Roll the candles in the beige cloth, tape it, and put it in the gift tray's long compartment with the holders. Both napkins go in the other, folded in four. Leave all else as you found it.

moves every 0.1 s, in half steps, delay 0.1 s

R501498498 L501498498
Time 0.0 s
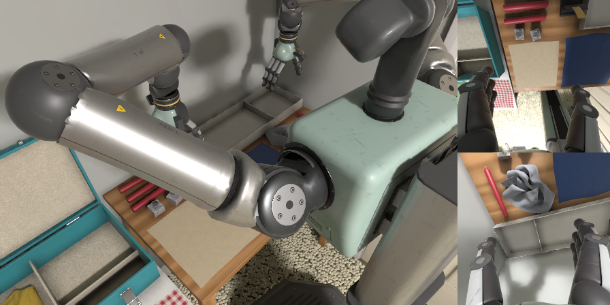C544 R546661516500600500419500442126t500425645i523574647m500574647r477574647e611572482 L461647408500600500582500558126t500576645i523426647m500426647r477426647e443559336

B495500505
B482500518
B467499533
B457498543
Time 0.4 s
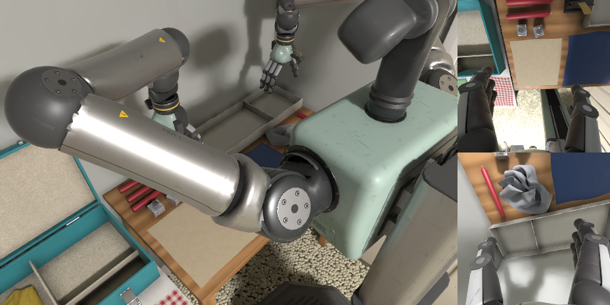C544 R542663512500600499421500439126t500425645i523574647m500574647r477574647e610572480 L461648401500600499579500561126t500576645i523426647m500426647r477426647e445559330

B455498544
B463499536
B479500521
hold
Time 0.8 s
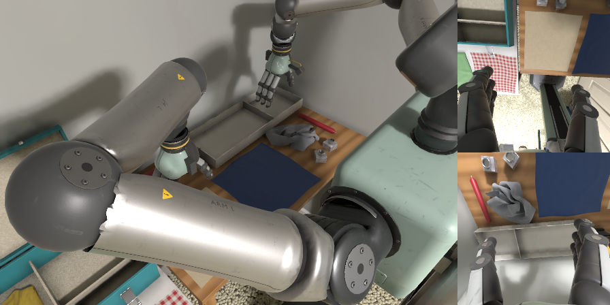C544 R537660492499600501428500430126t500425645i523574647m500574647r477574647e606572470 L469646372500600501572499569126t500576645i523426647m500426647r477426647e460559300

hold
hold
hold
hold
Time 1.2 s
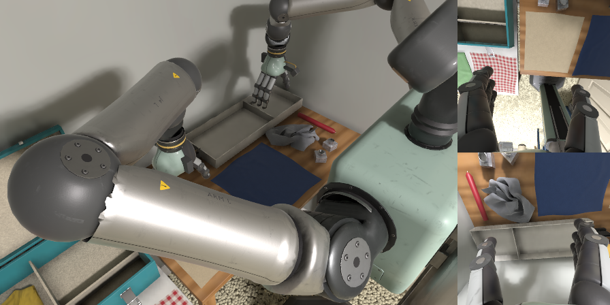C544 R534663494500600500429500430126t500425645i523574647m500574647r477574647e604572469 L467648374500600500571500570126t500576645i523426647m500426647r477426647e461559299

hold
hold
hold
hold
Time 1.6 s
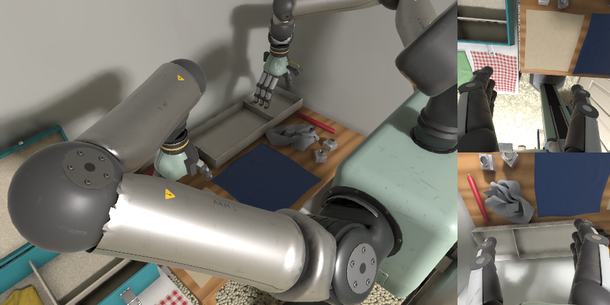C544 R535661492500600500429500430126t500425645i523574647m500574647r477574647e605572469 L469647372500600500571500570126t500576645i523426647m500426647r477426647e462559298

hold
R504498496t500501500 L503498497t500499500
R506498497t500506502i500497501m500497501r500497501 L500500500500498500500t500494502i500503501m500503501r500503501
R507502502t500501500i500499500m500499500r500499500 L497504505500494500500t500499500i500502500m500502500r500502500
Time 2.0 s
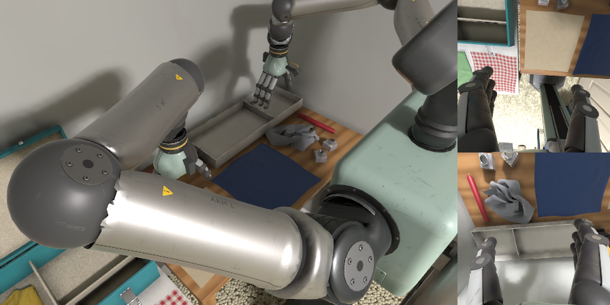C544 R535662492500600500429500430126t500425645i523574647m500574647r477574647e605572469 L468647373500600500572500570126t500576645i523426647m500426647r477426647e462559299

R508506506501500499500t500503500i500496500m500496500r500496500 L494508511501492501500t500496500i500505500m500505500r500505500
R509508508t500503499i500496499m500496499r500496499 L492512515503490500500t500497499
R512508508501500499500 L491514516503486500500i500504500m500504500r500504500
R515510508t500503500i500496500m500496500r500496500 L488514519503484500500t500497500i500504500m500504500r500504500
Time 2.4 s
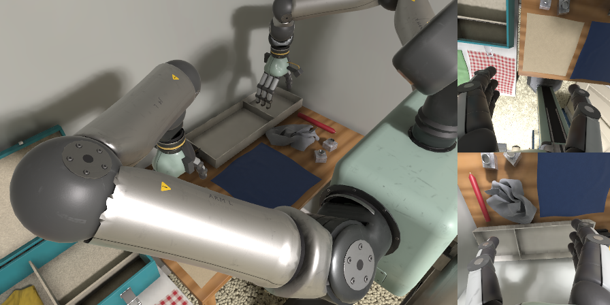C544 R537663494500600501429501430121t500430646i523569647m500569647r477569647e605573470 L467649376500600501566499575121t500570645i523431647m500431647r477431647e461560301

R516512509501500499500t500503500i500495500m500495500r500495500 L486516523503482500500t500497500i500504500m500504500r500504500
R518514511i500495500m500495500r500495500 L484518527503480500500t500497500i500504500m500504500r500504500
R518514514503502497500t500503499i500495500m500495500r500495500 L483522529503480500500t500497500i500504500m500504500r500504500
R519516515t500503499i500496500m500496500r500496500 L481524530503478500500t500497500i500504500m500504500r500504500
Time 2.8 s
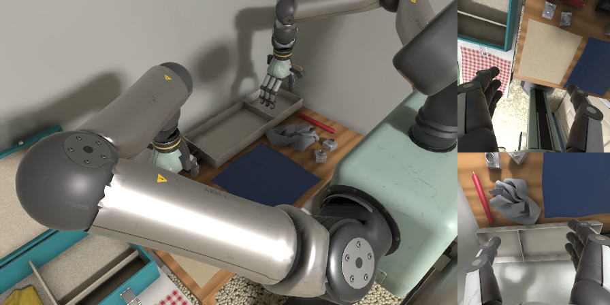C544 R540666496501600502429502430112t500433646i523563647m500563647r477563647e607574470 L463654381500600503555498583113t500567645i523436647m500436647r477436647e459562305

R520516514503500497500t500504500i500495500m500495500r500495500 L480524531503476500500t500497500i500504500m500504500r500504500
R523516517503500497500t500503500 L478524536503474500500t500497500i500504500m500504500r500504500
R523518517503500497500t500504500i500495500m500495500r500495500 L477526537504474502500t500495500i500504500m500504500r500504500
R524520518503500497500t500504500i500496500m500496500r500496500 L477528537504472502500i500504500m500504500r500504500e494514538
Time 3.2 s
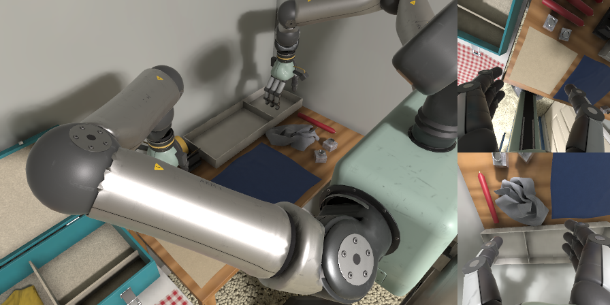C544 R544670500503600504429505430104t500437645i523558647m500558647r477558647e608576471 L458659389499600504539496592105t500564646i523441647m500441647r477441647e457565312

R524520518503500497500t500505500i500495500m500495500r500495500 L475528538504472502500t500495500i500504500m500504500r500504500e495514539
R524520518503500497500i500496500m500496500r500496500 L474530540506472500500i500504500m500504500r500504500e494520541
R526520517503502497500t500505500i500495500m500495500r500495500 L475532541506470500500t500496500i500504500m500504500r500504500
R527520518503502497500i500496500m500496500r500496500 L474530540504470502500i500504500m500504500r500504500
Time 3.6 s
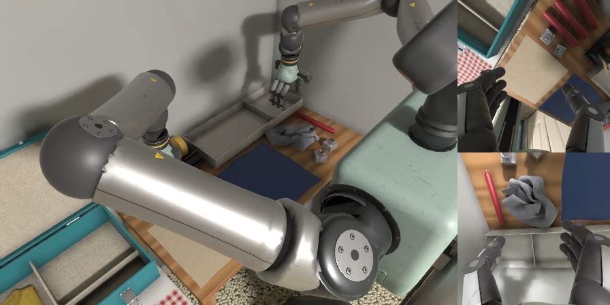C544 R549675505506600506429508431094t500441645i523553647m500553647r477553647e610578473 L452666398498600507518493598095t500559646i523446647m500446647r477446647e455569320

R526522520503500497500t500505500i500495500m500495500r500495500 L475530541504470502500t500496500i500504500m500504500r500504500
R526522520503500497500i500496500m500496500r500496500 L474530542506470500500t500493500i500504500m500504500r500504500
R526520520504500496500t500506500i500495500m500495500r500495500 L472532541504470499500t500495500i500504500m500504500r500504500
R527520518 L472532541503468500500t500493500i500504500m500504500r500504500
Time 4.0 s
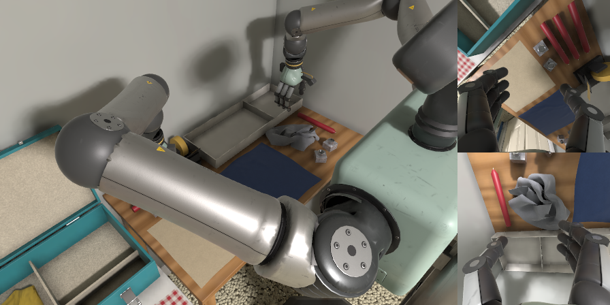C544 R555680510508599508428511431085t500446645i523548647m500548647r477548647e612581474 L446673408496599509495491599086t500554646i523450647m500450647r477450647e454574329

R524520518503500497500t500506500i500496500m500496500r500496500 L475530541504470502500t500496500i500504500m500504500r500504500
R524520518503502497500i500496500m500496500r500496500e501524507 L477528540504472502500t500494500i500504500m500504500r500504500
R523520517503502497500t500505500i500495500m500495500r500495500e505530509 L475528538506472500500t500497500i500505500m500505500r500505500
R523520517503500497500i500496500m500496500r500496500e504526507 L475530538506472500500t500494500i500505500m500505500r500505500
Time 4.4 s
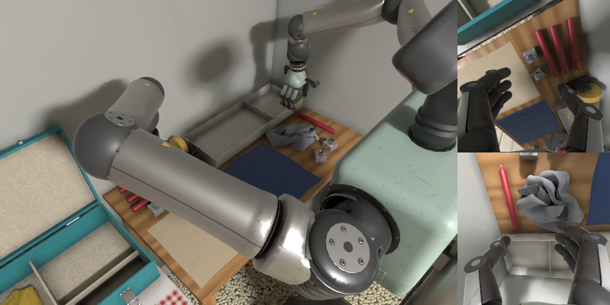C544 R560685514510599510428514432075t500451645i523543647m500543647r477543647e613584475 L440680417494599510473489596076t500549646i523454647m500454647r477454647e455581338

R525518516503500497500t500505500i500495500m500495500r500495500 L475528535504472502500t500496500i500505500m500505500r500505500
R522516515503500497500i500496500m500496500r500496500 L477526534504474502500t500494500i500505500m500505500r500505500
R520516514503500497500t500505500i500495500m500495500r500495500 L478524533504476502500t500492500i500505500m500505500r500505500
R519516512503500497500t500504500i500496500m500496500r500496500 L481524530503478500500t500497500i500505500m500505500r500505500
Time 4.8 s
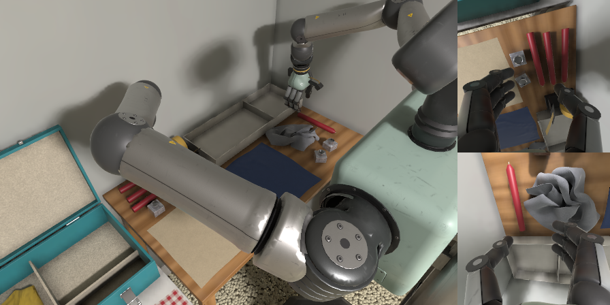C544 R565689519512599511428517432066t500455645i523538647m500538647r477538647e615588476 L435687426491599512454486588066t500544646i523460647m500460647r477460647e456588346

R519514512503502497500t500506500i500495500m500495500r500495500 L480522529503478500500t500496500i500505500m500505500r500505500
R518512511i500496500m500496500r500496500 L483520526503480500500t500495500i500505500m500505500r500505500
R515510511501500499500t500506500i500495500m500495500r500495500 L486518523503482500500i500505500m500505500r500505500
R512510508503500497500t500505500i500496500m500496500r500496500 L488514519504484502500t500495500i500505500m500505500r500505500
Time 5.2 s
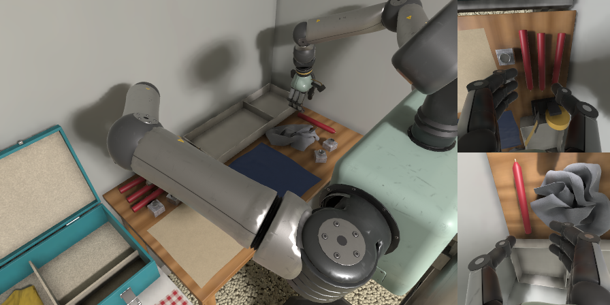C544 R568693522514598513428519433057t500460645i523534647m500534647r477534647e616590477 L431691432490599512442485580057t500539646i523465647m500465647r477465647e458594354

R511508506t500505500i500495500m500495500r500495500 L488512516504486502500t500494500i500505500m500505500r500505500
R508504503t500505500i500496500m500496500r500496500e498518504 L489512512501488501500t500494500i500505500m500505500r500505500
R508504503t500505500i500495500m500495500r500495500e498518504 L491508511500490500500t500494500i500505500m500505500r500505500
R507504502t500505500i500496500m500496500r500496500e494512503 L494504505t500494500i500505500m500505500r500505500
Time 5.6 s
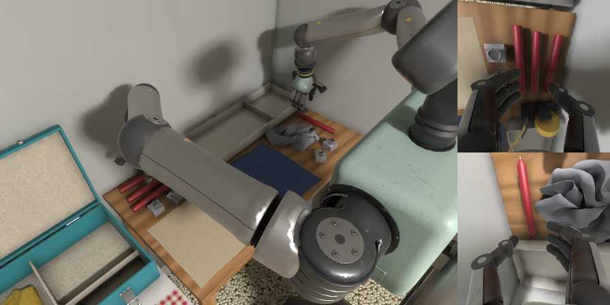C544 R571695524515598514428520433045t500466645i523529647m500529647r477529647e617593477 L428695436488599512433483572044t500533646i523471647m500471647r477471647e461598359

R503500500501500499500t500506500 L497502503501496501500t500492498i500504499m500504499r500504499
Rt500503500i500499500m500499500r500499500 L499500499t500486496i500507498m500507498r500507498
Rt500507498i500496499m500496499r500496499 Lt500498500i500501500m500501500r500501500
Rt500502500i500499500m500499500r500499500
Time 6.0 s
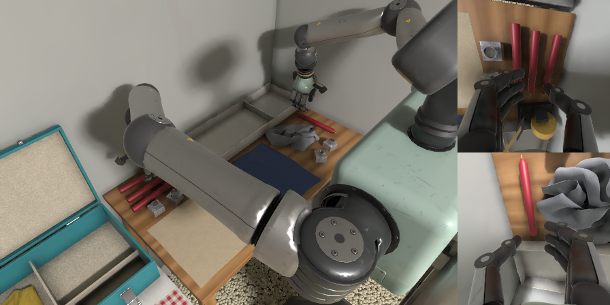C544 R571696525515598514428521433037t500471645i523525647m500525647r477525647e617594477 L427696437488598512431483571028t500523644i523477646m500477646r477477646e462600361

Rt500504499i500498500m500498500r500498500 Lt500505501i500497501m500497501r500497501
Rt500500501i500501500m500501500r500501500
Ri500501500m500501500r500501500 Li500499500
R502496496 L500498494
R500494494 L502496493
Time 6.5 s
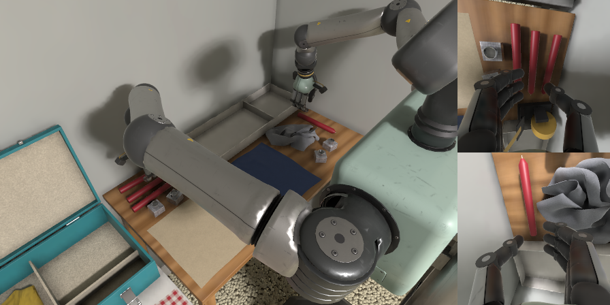C544 R572696525515598514428521433033t500473645i523524646m500524646r477524646e617594477 L427696438488598512431483571034t500527645i523475647m500475647r477475647e462600361

L502496493
hold
hold
R501504499t500501499 L500504497500500497500t500499500m500501500r500501500
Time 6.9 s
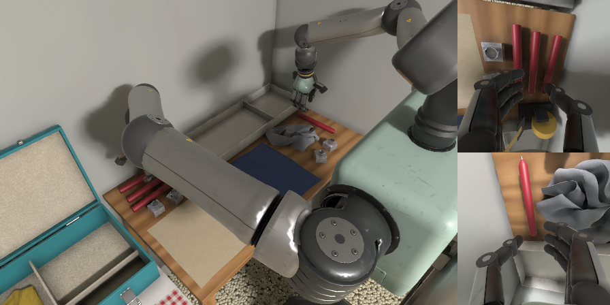C544 R572695524515598514428521433034t500473645i523525646m500525646r477525646e617593477 L427695437487598512431483571034t500527645i523475647m500475647r477475647e462599361

R503510500 L499510499t500498500i500501500
R505518503499500501500i500499500m500499500r500499500 L496520501497500497500t500494499i500503499m500503499r500503499
R505524506t500501500 L494526503495500497500t500499500i500501500m500501500r500501500
R507530510500500503500t500503500e494530505 L496532504493500495500
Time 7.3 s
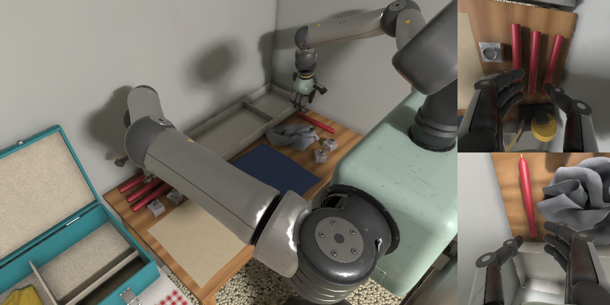C544 R572698525515598514428520433033t500474645i523525646m500525646r477525646e617595477 L427698437489599511431484571032t500525645i523476647m500476647r477476647e463602363

R507532510500500503500t500501500e497536505 L494534503495500494500
R508530509500502503500t500502500i500499500m500499500r500499500 L494532503495500494500t500500501i500501500
R505526506499502501500t500500501 L496530501496500496500m500501500r500501500
R504518504499500501500t500502500 L499520501497500497500t500497500i500502500m500502500r500502500
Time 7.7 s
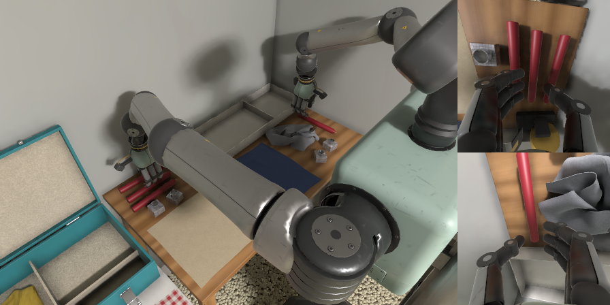C544 R573705528513598513428519434031t500475645i523524646m500524646r477524646e617601478 L425705439494600506431491571031t500525645i523476647m500476647r477476647e471611372

R503512500t500499500 L497512497t500499500i500501500m500501500r500501500
R501504499 L502504496
Rt500499500
hold
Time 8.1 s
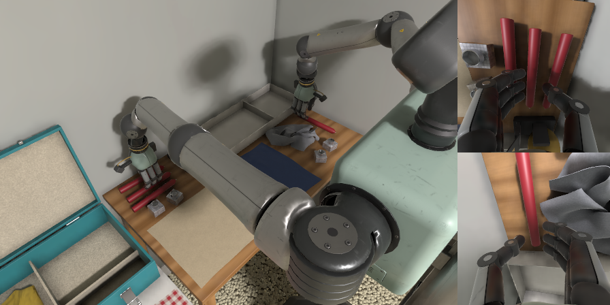C544 R574709529513598512427518434030t500476645i523523646m500523646r477523646e616603479 L425709440495600505431493572028t500524645i523478646m500478647r477478647e477618377

hold
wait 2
L505498490
hold
L505496490
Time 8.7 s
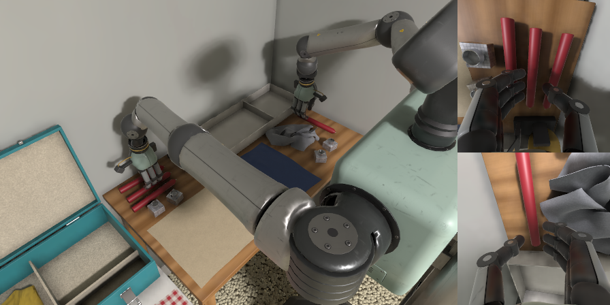C544 R574709529513598512427518434030t500475645i523523646m500523646r477523646e616603479 L425709440495600505431493572028t500524645i523478646m500478647r477478647e476618377

L505496493
hold
hold
R500502497 L503504495
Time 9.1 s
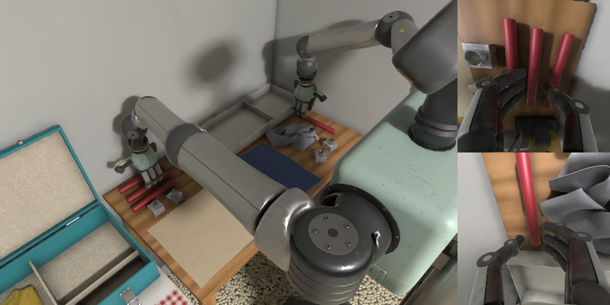C544 R574709529513598512427518434030t500475645i523523646m500523646r477523646e616603479 L425708439495600505431493572028t500524645i523478646m500478647r477478647e476617376

R501508499 L502510493501500501500
R503514500499500501500e497524503 L503516495503500503500
R504520499e499528501 L503520495505500503500e493516493
R506524500e496526504 L503524495507500505500
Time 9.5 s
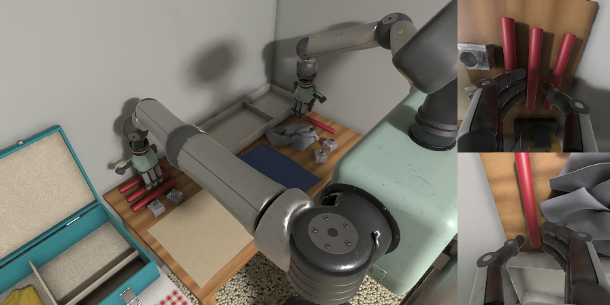C544 R574711529512599512427517433030t500475645i523523646m500523646r477523646e616605479 L425711440494600506431492572028t500524645i523478646m500478647r477478647e476618376

R504522502e493524504 L502524493504500504500
R503514500500500503500 L500516494504500504500
R501510499 L503510495
L503506495
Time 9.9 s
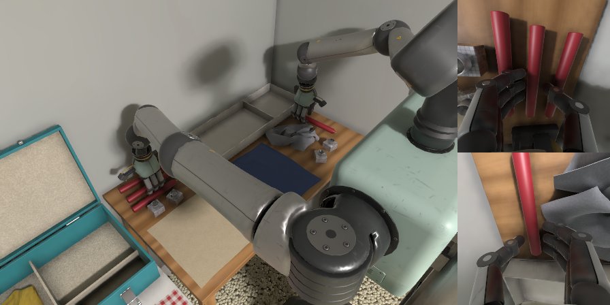C544 R575716530512599511427516433030t500475645i523523646m500523646r477523646e617609479 L425716440491599509431488571028t500524645i523478646m500478647r477478646e472620373

hold
hold
Rt500502500i500499500m500499500r500499500 Lt500498500i500501500m500501500r500501500
Ri500500501m500500501r500500501 Lt500497499
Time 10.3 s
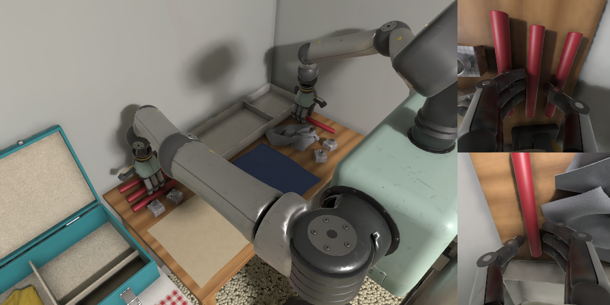C544 R575717530511599511427515433030t500475645i523523646m500523646r477523646e617610479 L425716440491599509431487571028t500524645i523478646m500478646r477478646e472620373

Rt500507498i500497499m500497499r500497499 Lt500493498i500503499m500503499r500503499
Rt500501500i500498500m500498500r500498500 Lt500489497i500505499m500505499r500505499
Rt500504499 Lt500500501i500501500m500501500r500501500
Rt500499501 Lt500502501i500498501m500498501r500498501
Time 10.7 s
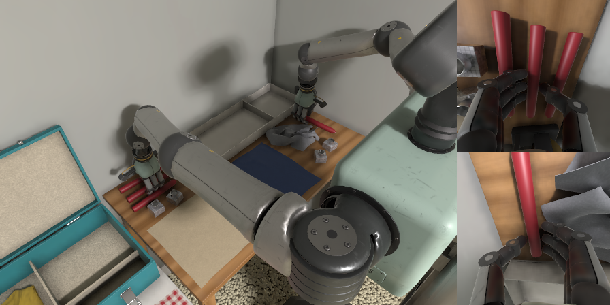C544 R575717530511599511427515433025t500479644i523521646m500521646r477521646e617610479 L425716440491599509431487571017t500517643i523482646m500482646r477482646e472620373

Lt500499499i500500501m500500501r500500501
Rt500505499i500497500m500497500r500497500 Lt500496499i500502500m500501500r500501500
Rt500501500i500499500m500499500r500499500 Lt500495499m500502500r500502500
Rt500502500 Lt500495499m500502499r500502499
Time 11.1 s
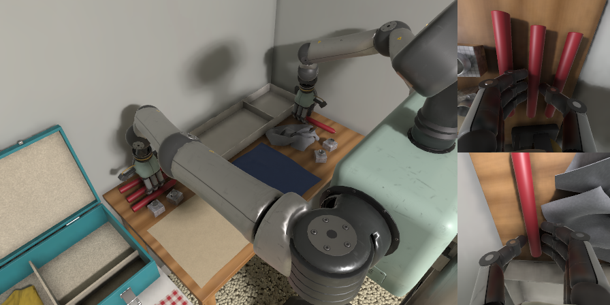C544 R575717530511599511427515433022t500480644i523520646m500520646r477520646e617610479 L425716440491599509431487571017t500517644i523482646m500482646r477482646e472620373

Rt500506498i500497499m500497499r500496499 Lt500497500m500501500r500501500
Rt500512496i500495498m500494498r500494498 Lm500501500r500501500
Rt500513495i500494498r500493498 Li500502500
Rt500512495i500494498m500493498r500492497 Lt500497499m500502500r500502500
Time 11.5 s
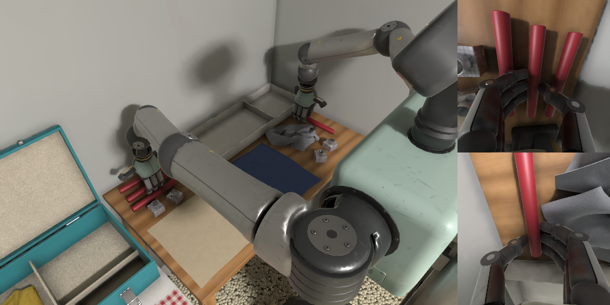C544 R575716530511599511427515433019t500482644i523518646m500519646r477520646e617610479 L425716440491599509431487571016t500516644i523482646m500482646r477483646e472620373

Rt500513495i500493498m500492498r500491497
hold
hold
Lt500496499
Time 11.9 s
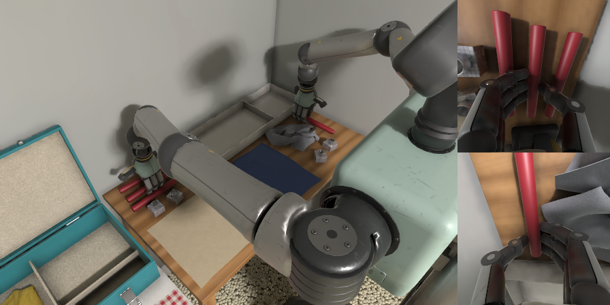C544 R575716530511599511427515433018t500483644i523517646m500518646r477519646e617610479 L425716440491599509431487571015t500516644i523483646m500483646r477483646e472620373

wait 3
R499492496 L503500495
R499486496 L505494493501500501500
R499478496 L505484493
R499472493 L505472490
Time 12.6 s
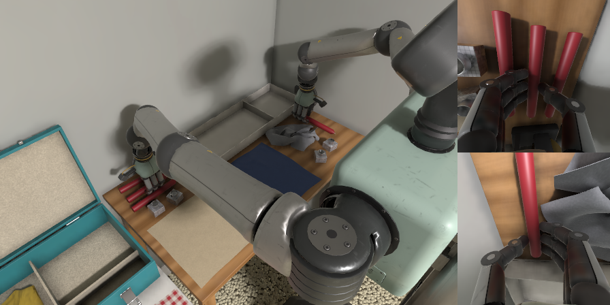C544 R575716530511599511427515433018t500483644i523518646m500518646r477519646e617609479 L425716440490599510431486571015t500516644i523482646m500483646r477483646e470619371

R498468491 L506466489503500500500t500497499i500503499m500502499r500502499
R498468491 L508464491504500502500t500497499m500503499r500503499
R495466488 L506464489503500503500t500503502i500500501m500500501r500500501
R494464484499498499500 L508460488503500503500t500502501i500499501m500499501r500499501
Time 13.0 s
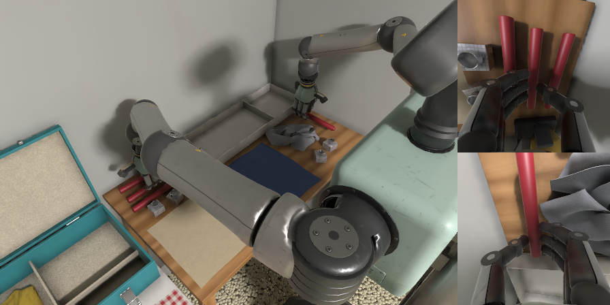C544 R574710529511599511427515433018t500483644i523518646m500518646r477519646e619606479 L426709439489599511431484571010t500512643i523485646m500485646r477485646e465613366

R493462480 L509456486503500503500t500496499i500502500m500502500r500502500
R491460475 L509454484503500503500t500502501i500501500m500499500r500499500
R491464475500498500500 L509456484504500502500i500501500m500501500r500501500
R494470478 L509464486504500502500
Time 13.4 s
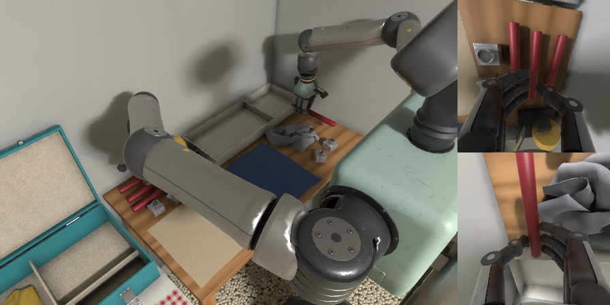C544 R573702525511599511428516433018t500483644i523518646m500518646r477519646e621603478 L427701437487598513432481570009t500512644i523486646m500485646r477486646e460605359

R495480486499498499500 L505478490
Lm500501500
L501498499
hold
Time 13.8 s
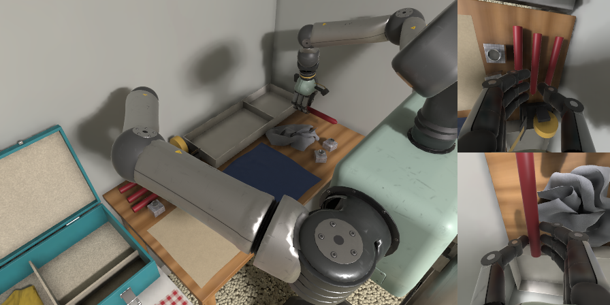C544 R572698522511599511429516431018t500483644i523518646m500518646r477519646e622601478 L428696435486598515432479570012t500515645i523485647m500485646r477486646e458602355

L502498496
hold
hold
L502498496501496499500t500502500m500499500r500499500
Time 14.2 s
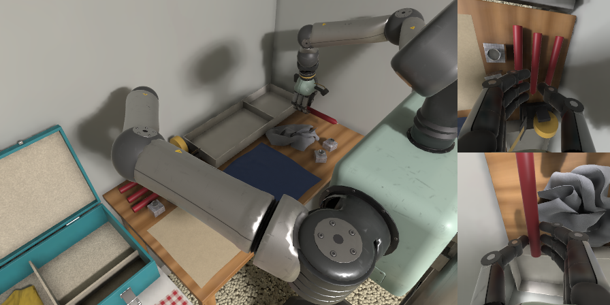C544 R572698523512599510429515431018t500483644i523518646m500518646r477519646e622601478 L428696435486598515432480570011t500515645i523485647m500486646r477486646e458602355

L502498496501490499500i500499500m500498500
L503498495503484497500t500505500i500496500m500496500r500496500
L503498495503476497500t500502500i500498500m500499500r500499500
L503498495504472496500t500504500i500496500m500496500r500496500
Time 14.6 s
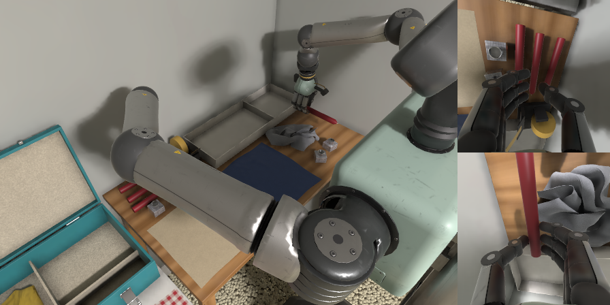C544 R572698523512599510429515431018t500483644i523518646m500518646r477519646e622601478 L429695435486598515427480565015t500517645i523484647m500484646r477484646e457602355

L503498495504470496500t500502500i500499500m500498500r500499500
L503500495504470496500t500505500i500496500m500495500r500495500
L503500495504470496500i500496500m500496500r500495500
L503498495504470496500t500504500i500496500r500496500
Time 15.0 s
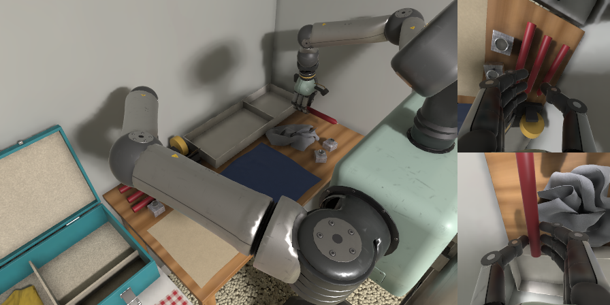C544 R572698523512599510429515431018t500483644i523518646m500518646r477519646e622601478 L429695434486598515415480549021t500520645i523482647m500482646r477482646e457604354

L502498496504470496500m500498500
L502498496504470496500
L502498496504470496500
L503498495503470495500
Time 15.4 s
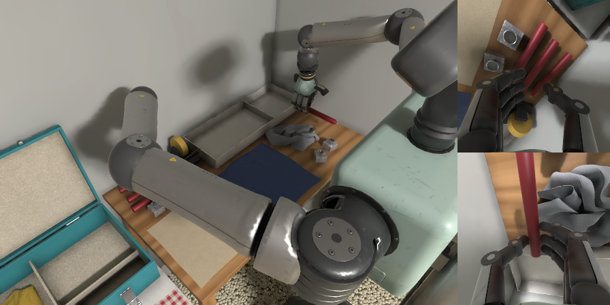C544 R572698523512599510429515431018t500483644i523518646m500518646r477519646e622601478 L430695434485598515406482528028t500524645i523478647m500478646r477478646e456605353

L502500493503468495500
L502500496506468495500
L502498496506468495500
L502498496504466496500
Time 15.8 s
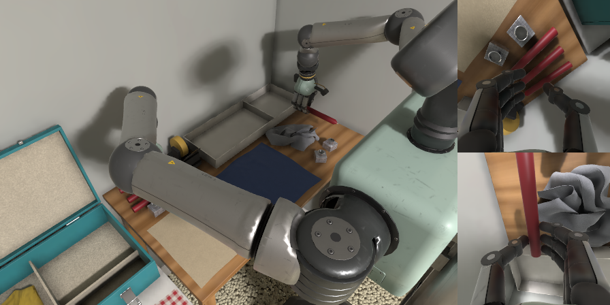C544 R572698523512599510429515431018t500483644i523518646m500518646r477519646e622601478 L430696434486598514401485504029t500524645i523478647m500478646r477478646e456607352

L503500495503466495500
L503500495505466493500
L502498496506466495500
L502498496504466496500e504496507
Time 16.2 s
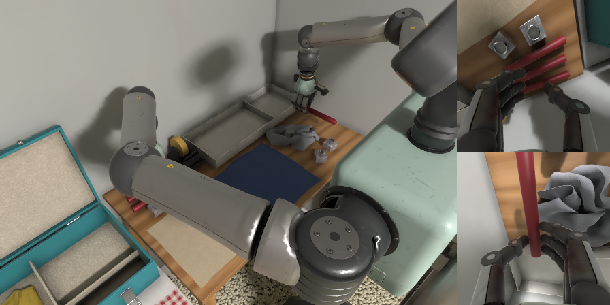C544 R572698523512599510429515431018t500483644i523518646m500518646r477519646e622601478 L430696433486598514404490475029t500524645i523478647m500478646r477478646e455609352

L502500496503466495500
L502498496505464493500
L502500496506466495500e503504506
Re493504501 L500500497504466496500
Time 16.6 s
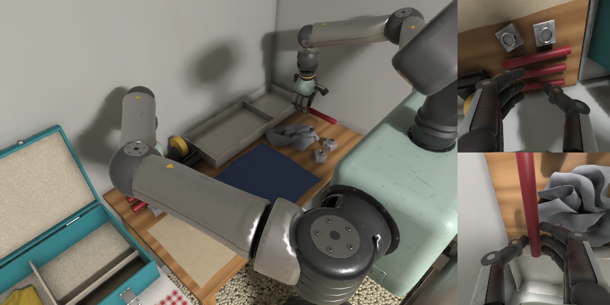C544 R572698523511599510429515431018t500483644i523518646m500518646r477519646e622601478 L431696433486598514412494454029t500524645i523478647m500478646r477478646e455609352

L500500497504466496500e505498509
L502502496503466495500
L500492497504466496500
L502500496504466496500
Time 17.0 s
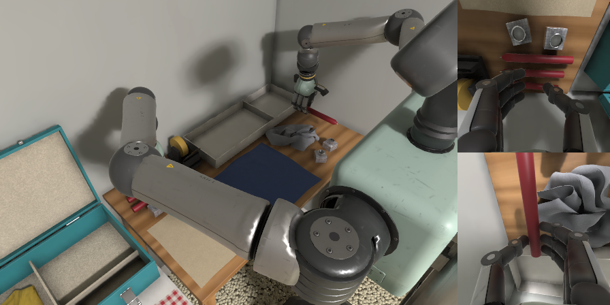C544 R572698522512599510429516431018t500483644i523518646m500518646r477519646e622601478 L430696433486598514427499432029t500524645i523478647m500478646r477478646e456609353

Re490502501 L500500497505466493500e507502510
L499502499505464493500e506492513
L499500499504462496500
L499500499504462496500
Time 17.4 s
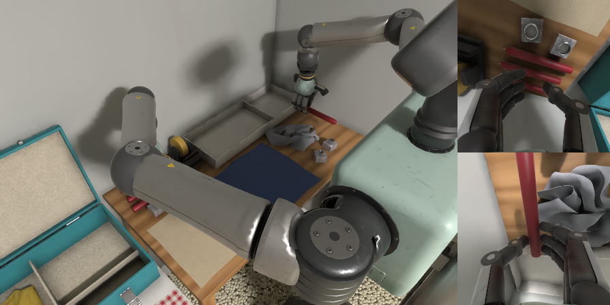C544 R572698522512599510429516431018t500483644i523518646m500518646r477519646e622601478 L431696433487598513447505415029t500524645i523478647m500478646r477478646e456609353

L499502499503462495500
Re492502500 L499500499505464493500e509504513
Ri500493498m500492497r500492498 L499500501506464495500e507498510
L497500500504464496500
